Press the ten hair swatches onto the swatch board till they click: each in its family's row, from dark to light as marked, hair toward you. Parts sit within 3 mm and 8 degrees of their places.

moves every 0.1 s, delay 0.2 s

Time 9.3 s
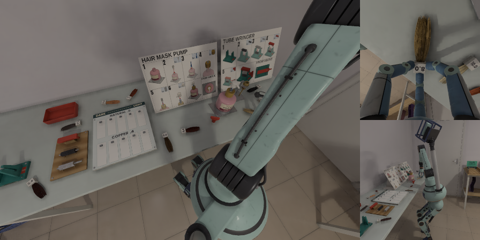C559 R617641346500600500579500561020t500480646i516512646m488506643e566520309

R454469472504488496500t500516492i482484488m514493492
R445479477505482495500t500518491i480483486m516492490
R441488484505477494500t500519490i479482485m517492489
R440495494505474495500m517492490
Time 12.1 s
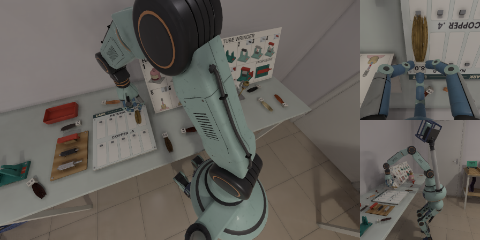C559 R438629344503600493402504518020t500479645i518510646m489507643e500524301

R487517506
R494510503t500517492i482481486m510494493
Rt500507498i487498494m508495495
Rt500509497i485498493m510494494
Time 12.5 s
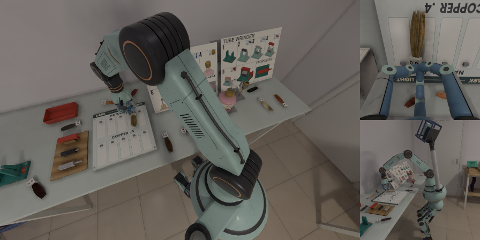C559 R429638347503600492402505517000t500490640i508498639m497502639e489534307

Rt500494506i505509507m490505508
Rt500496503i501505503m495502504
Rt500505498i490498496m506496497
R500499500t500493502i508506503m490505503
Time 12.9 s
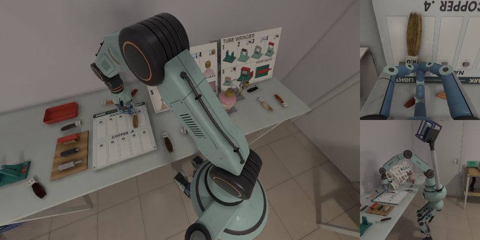C559 R429639347503600493402504517003t500489644i509502643m494504642e489535307

R500492500t500480503i520512504m479512504
R500484500t500477503i522514504m477514504
R500480500
R500480500m493504500
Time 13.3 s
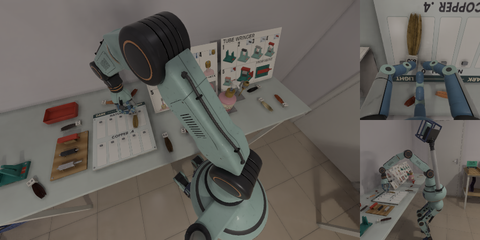C559 R429636347503600493402504517028t500477646i518510646m482510646e489534307

R500488500t500498500
hold
hold
R502500500501501500500
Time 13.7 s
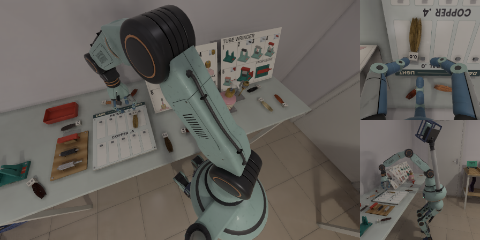C559 R429630347503600493402504517051t500466646i529517647m471517646e491532306

R506500499502503501500
R510500499504506501500
R513501499505508501500
R510502499504506501500
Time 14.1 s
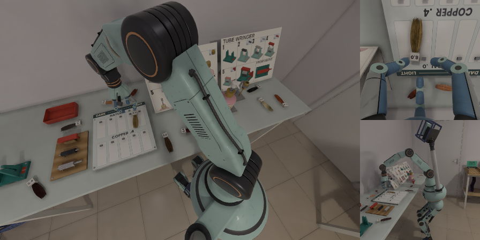C559 R430630347502600495402503520051t500466647i529517647m471517646e492530305

R506504499502504501500
R503503500
hold
hold
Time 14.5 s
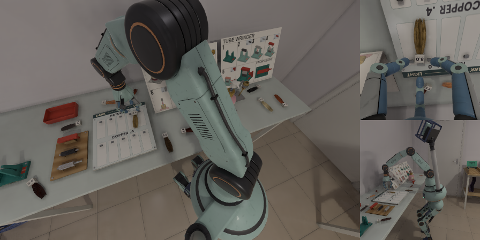C559 R434631347500600499404500529051t500466647i529517647m471517646e496527303

hold
R500506500
R500513500
R500518501
R501520500
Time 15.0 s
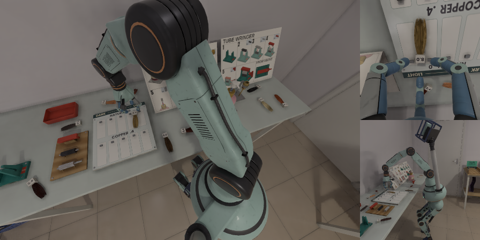C559 R434632347500600499404500528051t500466647i529517647m471517646e495527303

R500516500
R500511500
R500505500
hold
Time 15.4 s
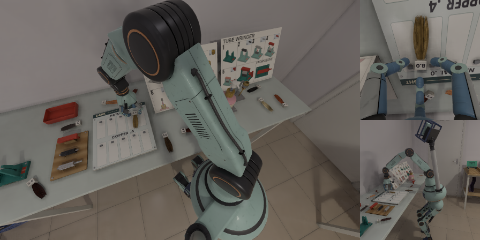C559 R434640347500600499404500528051t500466647i529517647m471517646e493530305

R500500500
hold
Rt500506500i495497500m505497500
R500501500t500512500i489494500m510494500
Rt500512500m510494500
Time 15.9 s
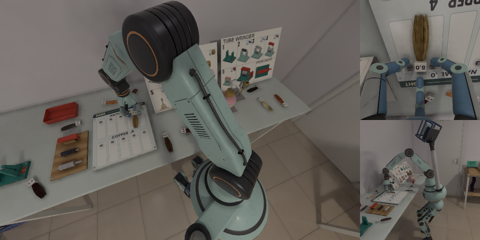C559 R434641347500600499404500528051t500466647i529517647m471517646e493530305

R500500500t500512500i489494500m510494500
R500499500t500502499i496498499m503498499
Rt500509495i488492493m511494494
R500498500t500516491i479485486m518490488
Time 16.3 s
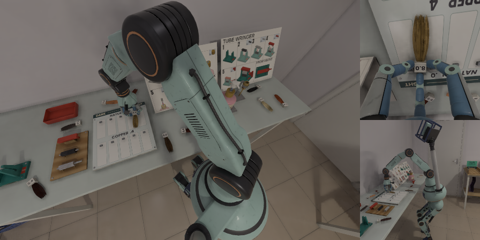C559 R434641347500600499404500528027t500479647i519512648m482510647e493530305

R500494500t500520490i476483484m521488486
R499489500i479483485m517490489
R496479500499498500500t500514494i486487491m509495496
R492474501497495499500t500513494i487487491m508496496
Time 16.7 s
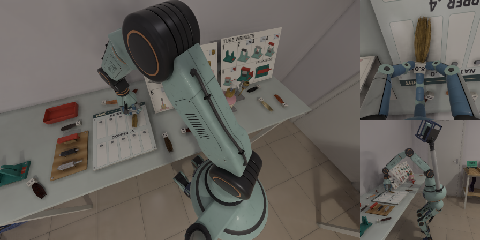C559 R434639347500600499404500528020t500480646i516512645m488507642e493530305

R488491501495493498500i487486491
R486512501495492498500t500516493i484484490m512494494
R490519501497495499500t500518491i482483487m514492492
R496515500t500514494i487486491m509495496
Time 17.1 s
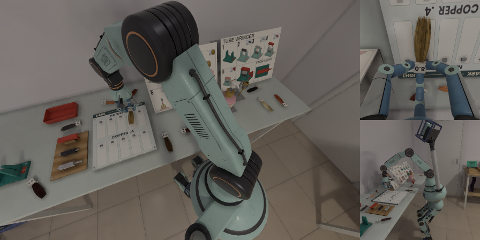C559 R430634347502600494402503521021t500479646i516512646m487507643e492530305

R500507500i486486491m508496496
Ri486485491
hold
hold
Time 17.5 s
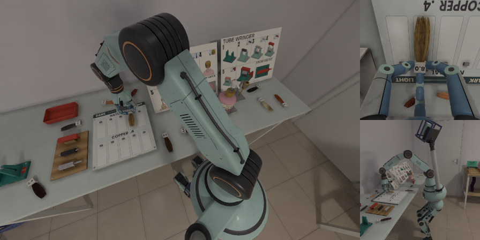C559 R429639347503600493402504517021t500479646i517511646m488507643e489535307

R496501499499496500500
R493502499499494500500
R494503499500496500500t500514493i487484490m507495495
hold
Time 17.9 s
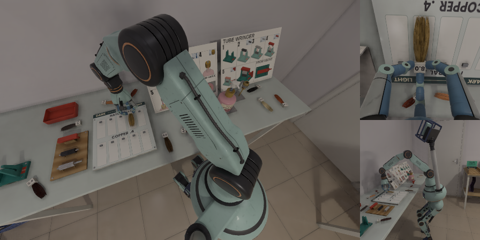C559 R427639347503600492401504514021t500479646i517511646m488507643e488535308

R500502500
R500503500m506495497
R500505500
R500506500
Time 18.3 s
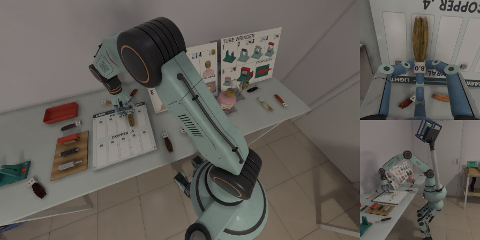C559 R426640347503600492401504512021t500479646i518510646m488507642e487536308

R500508500
R500510500
R500511500t500516493i485484490
R500513500t500518491i483483488m509494495
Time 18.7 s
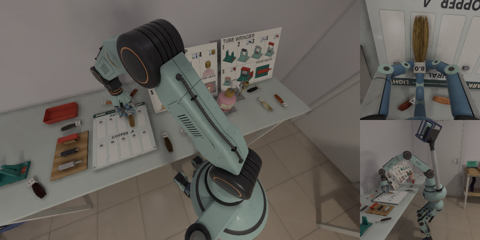C559 R426642347503600493401504512021t500479646i518510645m488507643e486537308

Ri477487487m515492491
R501509500t500520491i476487486m516491491
R501503499
R500496499t500519491m515491491
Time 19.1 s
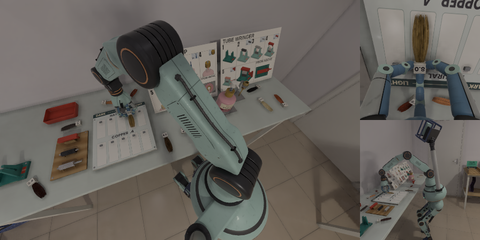C559 R426643347503600492401504512020t500479645i517511645m489506641e486538309

R500496500
hold
hold
R500497500t500510496i488492494m508495495
R500495500t500499500i499500500m501500500
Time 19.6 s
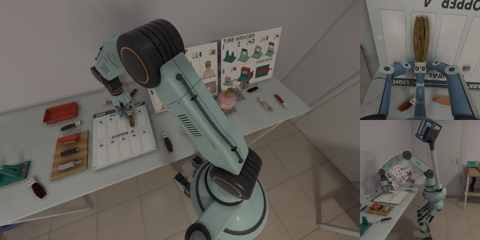C559 R427642347503600492401504511020t500480645i517512645m489507643e487537308

R500490500t500498500i502501500m498501500
R500482500t500496500i503502500m497502500
R500468499t500490500i510504500m488507501
R500455500t500490501i510504501m486507503
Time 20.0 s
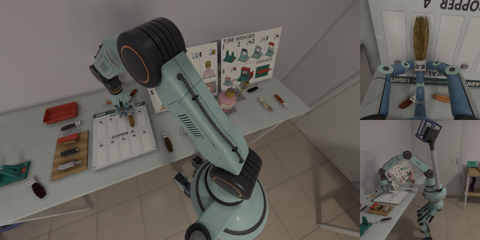C559 R427639347503600493401504512023t500478646i518513646m488508643e487537308

R506445503502500502500t500492501m487506503
R514440507504500504500i504501500m492504502
R525442512507500507500t500498500
R536449517510499510500i502500500m498502501
